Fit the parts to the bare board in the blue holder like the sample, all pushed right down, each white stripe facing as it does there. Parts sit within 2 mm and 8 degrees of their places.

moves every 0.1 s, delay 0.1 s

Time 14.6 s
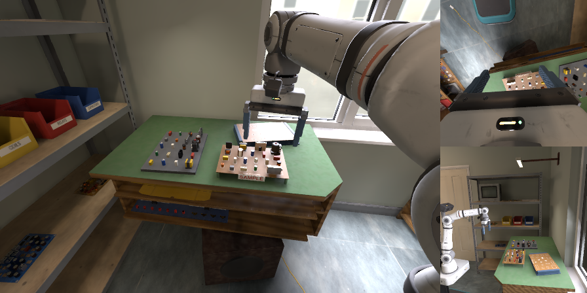C532 R530561352500600500405500530110e541520261

hold
R500498500
R500492500e500492500
R500483500e500483500
R500476500e500478500
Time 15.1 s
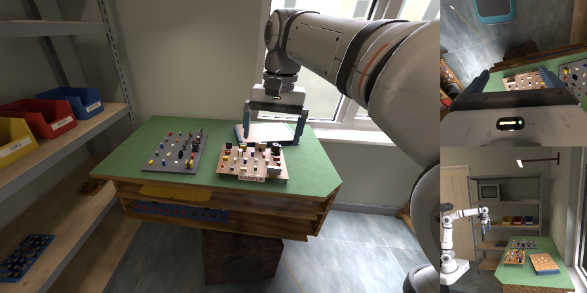C532 R530561352500600500405500530110e541521261

R500474500e500478501
R500475500e500478501
R500477500e500478500
R500478500e500478500
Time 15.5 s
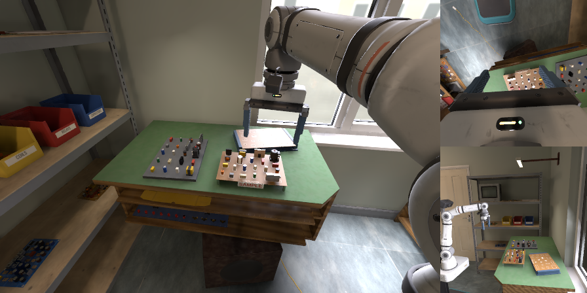C532 R530560352500600500405500530110e541520261

R500479500e500478500
R500479500e500478500
R500480500e500478499
R500485500e500479498
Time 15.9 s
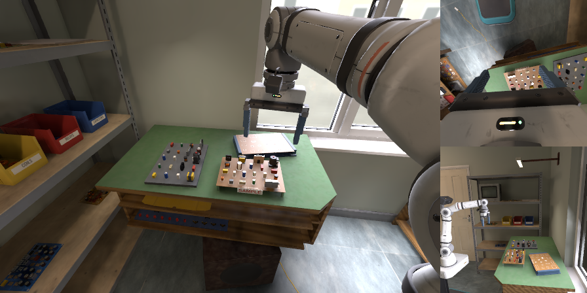C532 R530560352500600500405500530110e541521261

R500493500e500487499
hold
hold
hold
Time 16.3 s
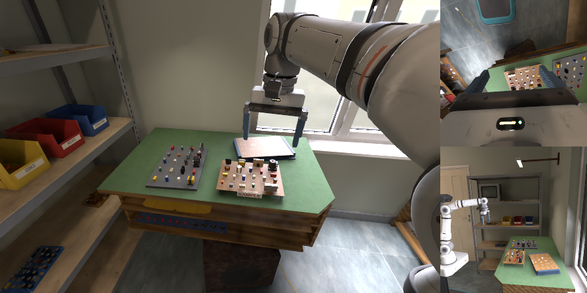C532 R530562352500600500405500530110e541520261

hold
hold
B503500507
B509500521
R500500501 B517501540
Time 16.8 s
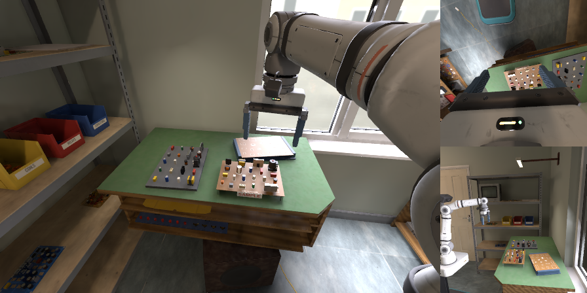C532 R530561352500600500405500530110e541520261

R499500501 B523501559
R498500500 B529502575
B532503588
B534504595
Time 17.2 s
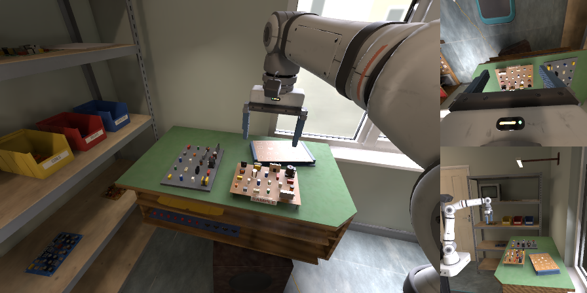C532 R529562352500600500405500530110e541520261

B533505598
B533507595
R498500501 B530508583
B523507567
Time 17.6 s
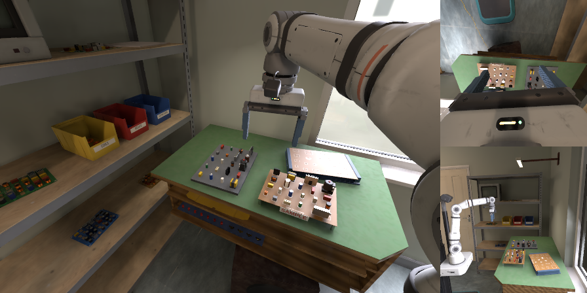C532 R530562352500600500405500530110e541520259

R501498497 B516508544
B508512514
R502501501 B504512500
B508512497
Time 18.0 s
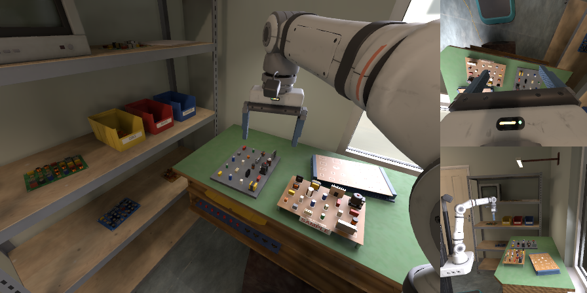C532 R529562352500600499405500530110e541520260

B518512496
B529511490
R501501502 B538510482
B545509478
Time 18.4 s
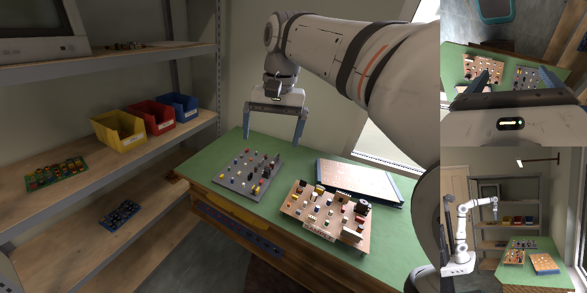C532 R530561352500600500405500530110e541520259

B549508474
R500500501 B552507471
B552506468
B550505466
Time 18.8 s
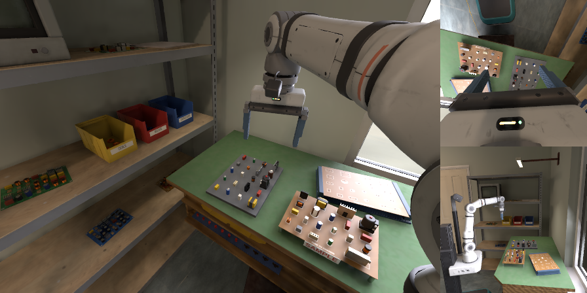C532 R530562352500600500405500530110e541520261

B545504464
B539503464
B531502466
B521502469
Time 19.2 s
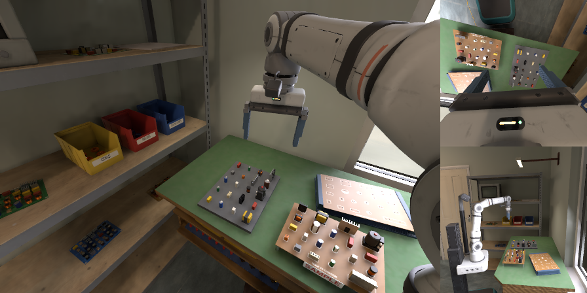C532 R530562352500600500405500530110e540520259

B511501474
hold
hold
hold
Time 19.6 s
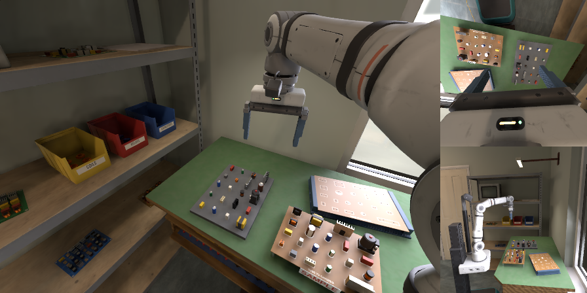C532 R530562352500600500405500530110e541520261

hold
hold
hold
hold
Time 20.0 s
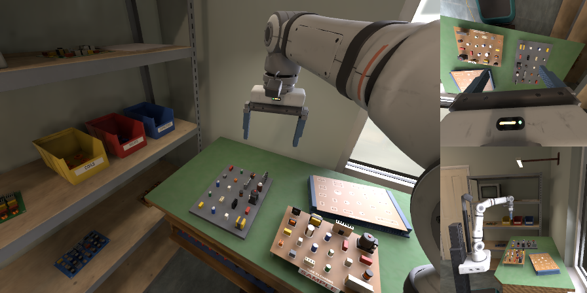C532 R530562352500600500405500530110e541520261

R493506505500501500460 B500500500
R485513511500503500460
R475524519500505500460
R470534524500506500460
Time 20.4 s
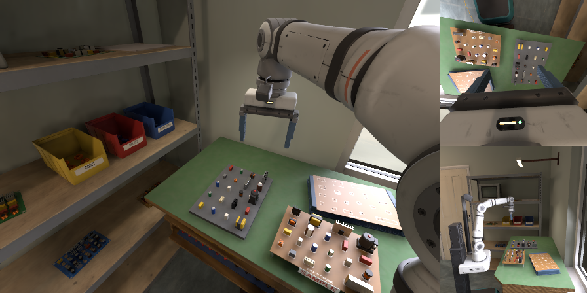C532 R526565355500600500406500533098e540521263

R468544525500507500460
R470551523500507500460
R474556520501507501460
R479559517501506501461
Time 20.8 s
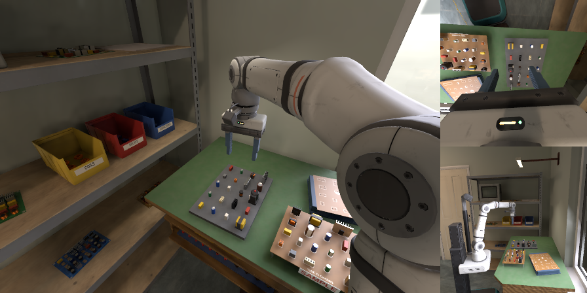C532 R513584365501600499409501542062e536523274

R483561513501505500500
R486563510500504500500
R489563508500503501500
R493562506500502501500
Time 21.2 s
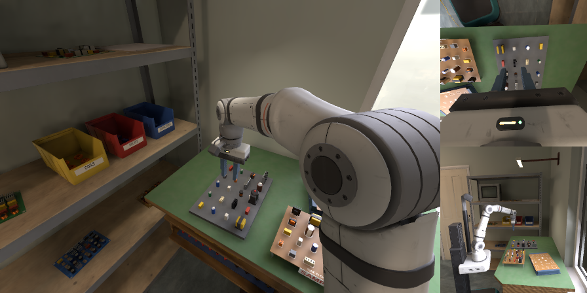C532 R506611370500600499413501549028e532527283

R496556503501502500500
R498548501
R499536501
R500525501
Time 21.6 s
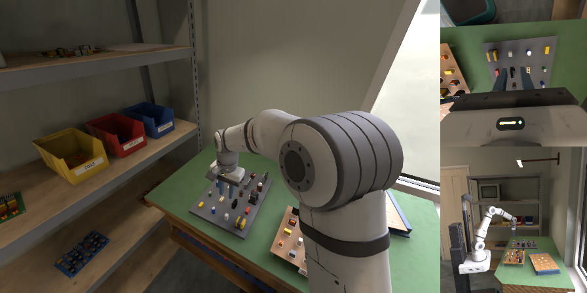C532 R505635372500600500414500550028e528532293

R500512500
hold
hold
hold
R500507498
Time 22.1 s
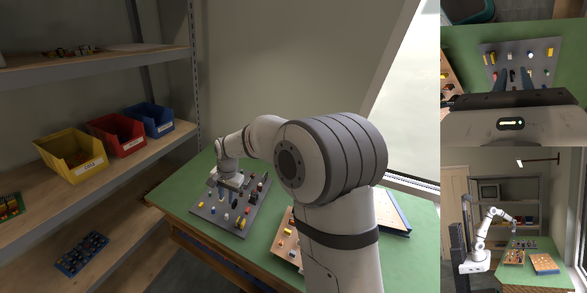C532 R505638372500600500414500550028e528533294

R500515495
R501523493
R501526492
R501522493
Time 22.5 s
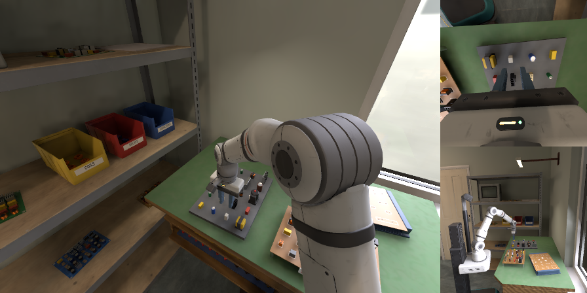C532 R505645370500600500414500550028e527534297

R500516494
R500508497
hold
hold
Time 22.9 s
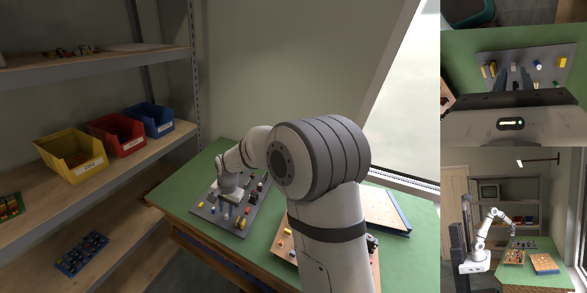C532 R505651368500600500414500550028e526535298

hold
hold
R500506500499499500500
R500513500
R500516500
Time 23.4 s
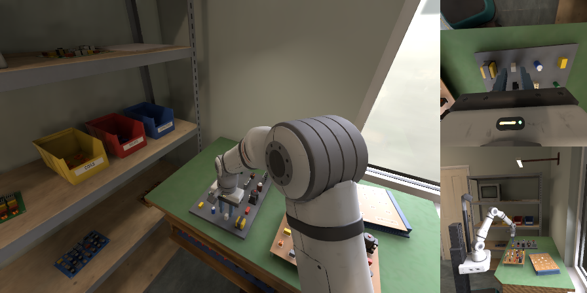C532 R505653368500600499413501550028e526535298

R500515500
R500512500
R500509500
hold
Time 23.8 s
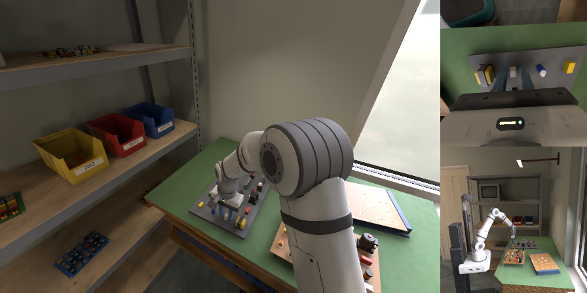C532 R505659368500600499413501550028e525537302

hold
R500500500
hold
R500500500500500500472
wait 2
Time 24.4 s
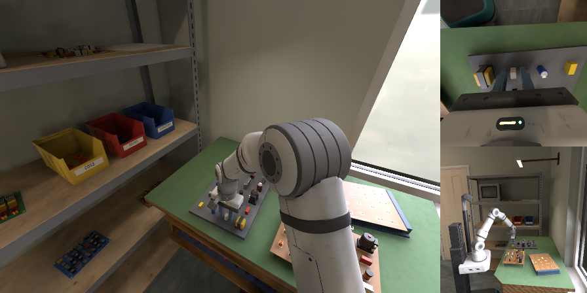C532 R505659368500600499413501550024e525538302

hold
hold
hold
R500498500
R500490500
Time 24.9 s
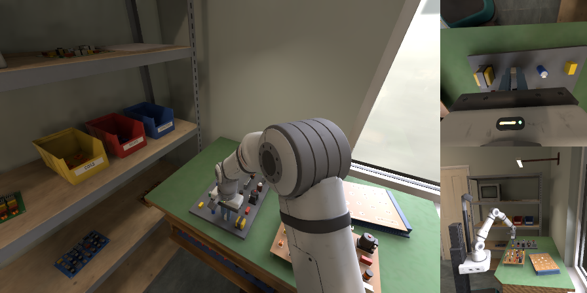C532 R505659368500600499413501550011e525538302

R502479500
R511468500500497500500
R524463501500494500500
R542468503500490500500
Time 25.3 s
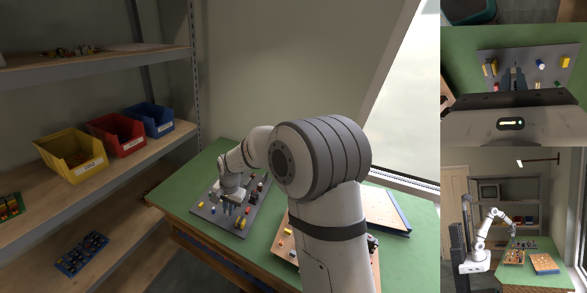C532 R508649368500600499412500547011e527535298

R555478504500485500500
R562486504500482500500
R564489504500480499500
R564491504500479499500
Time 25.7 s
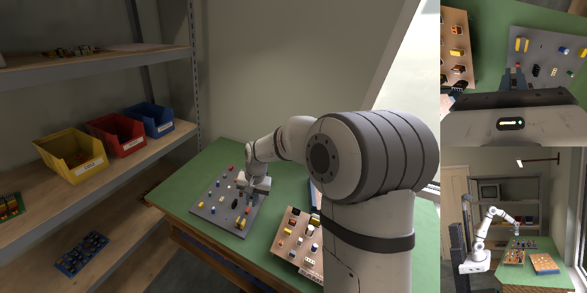C532 R534640369499600500403500523011e539530292

R564491504500478499500
R564492504500477499500
R564492504500476499500
R564493504500475499500
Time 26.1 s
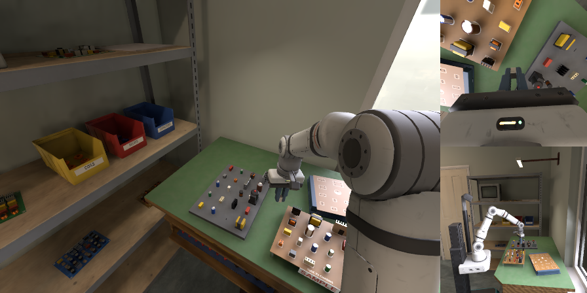C532 R561636371500600499401500490011e549530292

R565493505500474499500
R565493505500474499500
R564494504500475499500
R564494504500475499500
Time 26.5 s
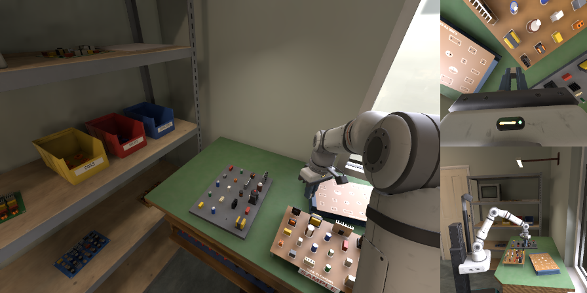C532 R585634372500600499409500458011e557532293

R564494504500475500500
R564495505500475500500
R564497505501476499500
R564499504501477499500
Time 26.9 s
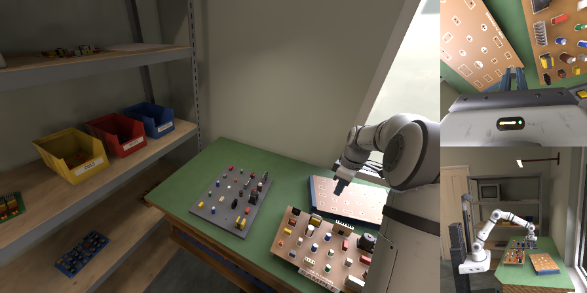C532 R615631373500600500433500426011e572539298

R564501504500479499500
R564504504500480499500
R561508504500482500500
R553513503500486500500
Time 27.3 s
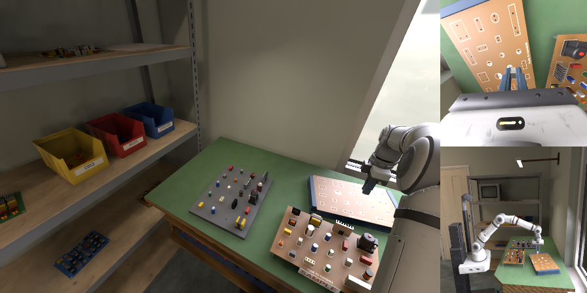C532 R642633375499600500457499410011e586550304

R542518503500489499500
R524520502
R509518501501498499500
R501510500
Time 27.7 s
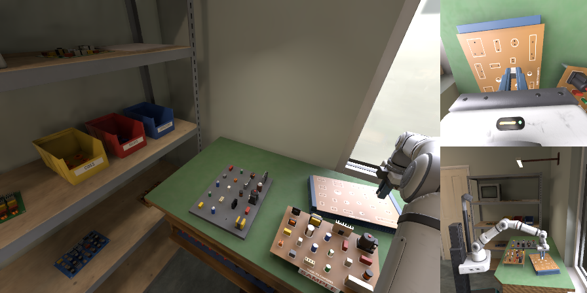C532 R654641375500600500466500406011e594558307

R500503500500500500500
hold
hold
R499509500
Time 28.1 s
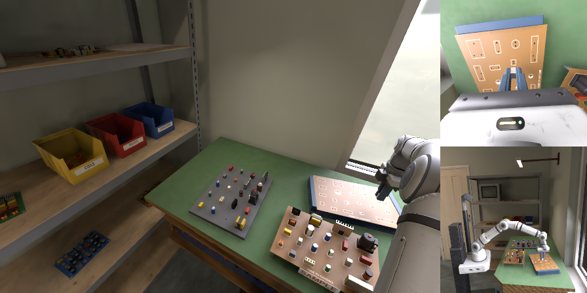C532 R654642375500600500466500406011e594559308

R499517500500499500500
R500521500
R500517500500499501500
R500510500
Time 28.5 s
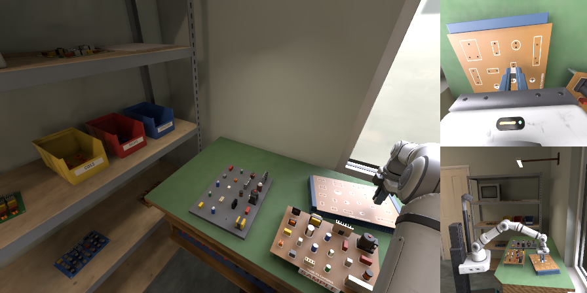C532 R654649375500600500467500405011e595561309

hold
hold
hold
R500503499500500499500
R500506499
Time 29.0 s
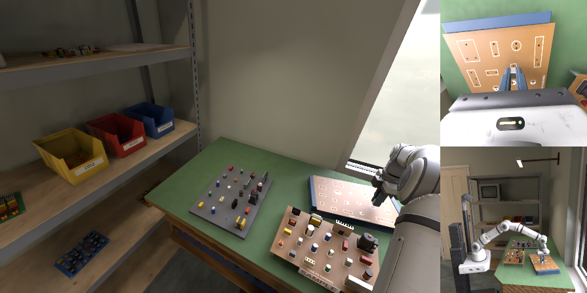C532 R654650375499600500468500405011e596561309

R500506500
R500506500
R500506500
R500506500
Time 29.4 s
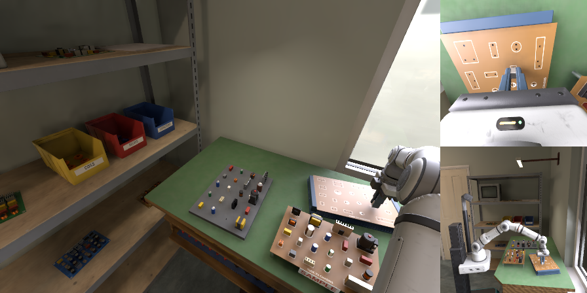C532 R654653375500600500468500405011e596562310

R500504500
hold
hold
R500502500500500500540
R500502500500500500540
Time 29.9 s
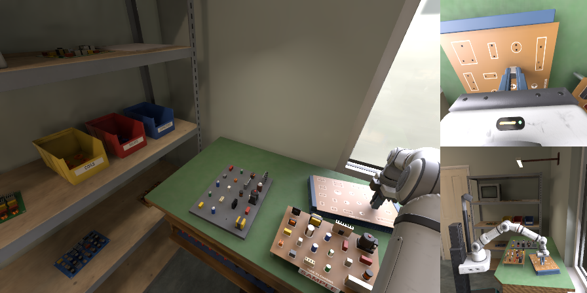C532 R654654375500600500468500405011e596562310

R500502500500500500540
R500501500500500500540
R500499499500500500532
hold
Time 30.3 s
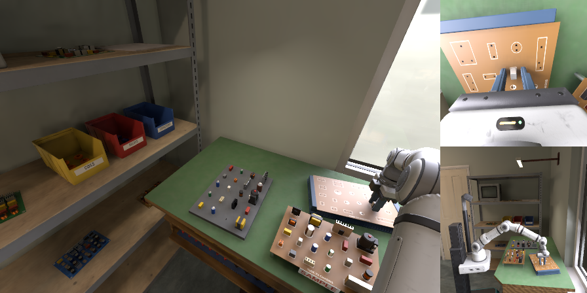C532 R654654375500600500468500405040e596563310

hold
hold
R500494500
R500485500
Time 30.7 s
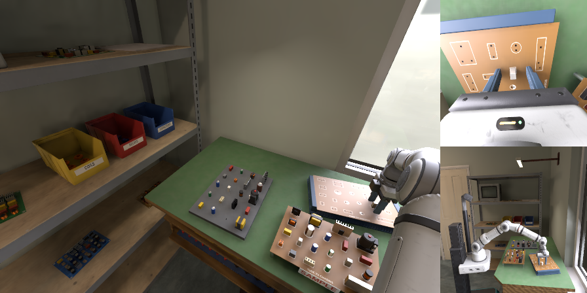C532 R654654375500600500468500405054e596562310

R492476499
R478472497500501501500
R462476496501501501500
R448485494501502502500
